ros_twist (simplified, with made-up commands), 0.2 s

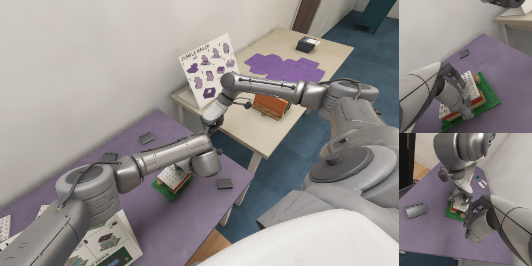R 540 -378 163, 0 0 -100, 0 100 0, 0, tips 25 66 94, 24 59 109, 6 44 69, -10 40 64. L 505 -221 58, 8 0 -100, -93 -36 -8, 20, tips 16 -26 123, 18 -76 124, 7 -48 68, -11 -46 60. Base. Camera 121 -47 778, 55 -35 -75, -54 -84 0

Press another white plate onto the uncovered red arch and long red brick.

right_twist: {linear: {x: 0.000, y: 0.000, z: 0.000}, angular: {x: 0.00, y: 0.00, z: 0.00}}
right_gripper: {position: 0.000}
right_thumb: {thumb_x: -0.005, thumb_y: -0.011, thumb_z: 0.007}
right_index: {index_x: 0.000, index_y: 0.000, index_z: 0.000}
right_middle: {middle_x: 0.000, middle_y: 0.000, middle_z: 0.000}
right_ring: {ring_x: 0.000, ring_y: 0.000, ring_z: 0.000}
left_twist: {linear: {x: 0.001, y: 0.004, z: -0.002}, angular: {x: 0.00, y: 0.00, z: 0.04}}
left_gripper: {position: 0.005}
left_thumb: {thumb_x: 0.000, thumb_y: 0.000, thumb_z: 0.000}
left_index: {index_x: 0.000, index_y: 0.000, index_z: 0.000}
left_middle: {middle_x: 0.000, middle_y: 0.000, middle_z: 0.000}
left_ring: {ring_x: 0.000, ring_y: 0.000, ring_z: 0.000}
cmd_vel: {linear: {x: 0.000, y: 0.000}, angular: {z: 0.00}}
